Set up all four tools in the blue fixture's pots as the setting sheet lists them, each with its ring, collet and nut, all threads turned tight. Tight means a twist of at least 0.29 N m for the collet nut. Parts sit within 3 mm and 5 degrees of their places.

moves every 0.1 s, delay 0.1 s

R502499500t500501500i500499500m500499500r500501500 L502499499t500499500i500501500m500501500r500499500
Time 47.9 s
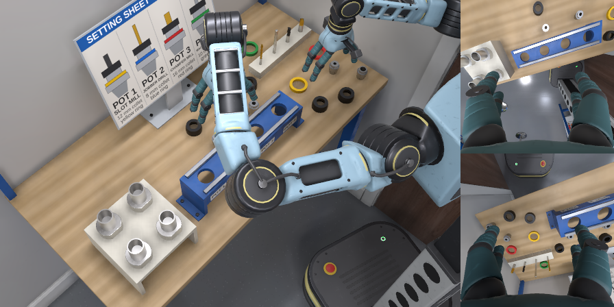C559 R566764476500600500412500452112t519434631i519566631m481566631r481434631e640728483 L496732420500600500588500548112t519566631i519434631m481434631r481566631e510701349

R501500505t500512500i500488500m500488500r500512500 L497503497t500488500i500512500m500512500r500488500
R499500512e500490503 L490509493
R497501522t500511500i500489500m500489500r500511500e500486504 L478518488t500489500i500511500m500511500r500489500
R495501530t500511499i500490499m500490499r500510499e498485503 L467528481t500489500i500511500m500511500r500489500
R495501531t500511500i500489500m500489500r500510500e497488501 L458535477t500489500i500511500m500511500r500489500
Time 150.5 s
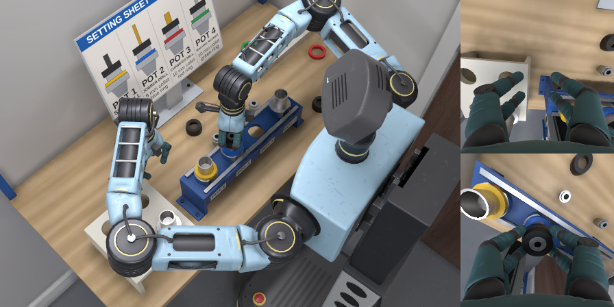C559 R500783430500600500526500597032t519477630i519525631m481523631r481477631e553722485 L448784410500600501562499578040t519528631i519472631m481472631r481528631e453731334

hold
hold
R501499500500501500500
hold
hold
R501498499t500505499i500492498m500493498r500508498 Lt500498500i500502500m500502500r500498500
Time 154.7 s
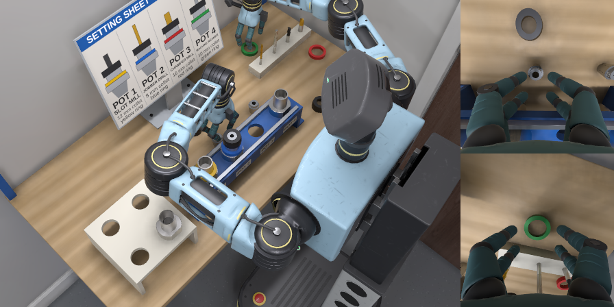C559 R515811546500600500547500588059t518462631i519537631m481538631r481462631e575745499 L491806452500600500568500573031t519523631i519477631m481477631r481523631e465740381

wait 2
R500499497 L499499497
Le500497500
hold
R501498498
hold
L500500499
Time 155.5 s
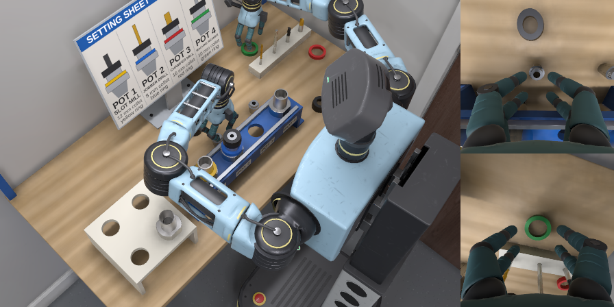C559 R515811546500600500547500588059t518462631i519537631m481538631r481462631e576745499 L491806452500600500568500573031t519523631i519477631m481477631r481523631e465739380

hold
R501503498 L499504499
R501513499500501500500 L498513500500501499500
R501522499 L497522500
R501528499e490510496 L497528500
R501528499e490511496 L498528500
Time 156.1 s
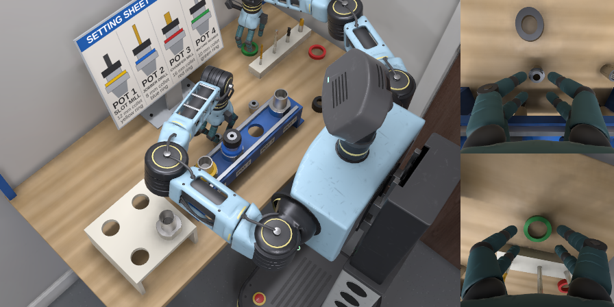C559 R515814546500600500547500588059t518462631i519537631m481538631r481462631e575746499 L490810452500600500569500572031t519523631i519477631m481477631r481523631e465741381

R501523499 L499523499
R501516498 L500516499
hold
L501503499
hold
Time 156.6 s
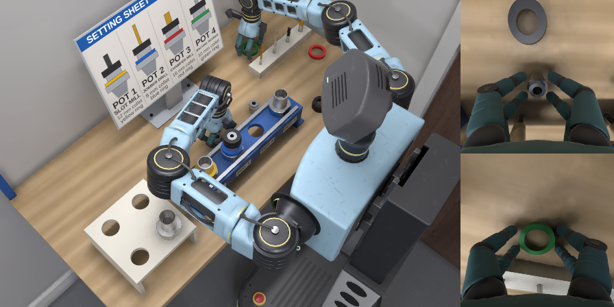C559 R515824546500600500547500588059t518462631i519537631m481538631r481462631e573750498 L490818452501600500569500572031t519523631i519477631m481477631r481523631e466745382

hold
hold
Lt500489500i500510500m500510500r500489500
Rt500500499 L500500499500499500500t500488500i500511500m500511500r500488500
Lt500494500i500506500m500506500r500495500
Lt500496498i500507498m500507498r500493497
